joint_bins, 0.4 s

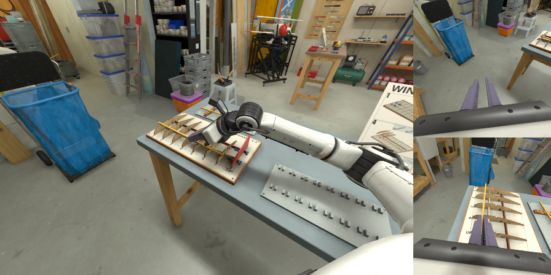R joints 51 52 -50 110 -125 55 19, 600 -173 43, 67 40 -62, 51 -86 0, 5. L joints 103 97 -88 128 -104 60 30, 481 388 146, 74 -9 -67, -12 -99 0, 20. Torso joints 325. Base. Head -24 38. Camera 149 -35 411, 72 -32 -62, -40 -92 0

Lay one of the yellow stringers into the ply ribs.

125 128 127 127 125 125 128 0 128 128 128 128 128 128 128 40 128 128 128 128 128 128
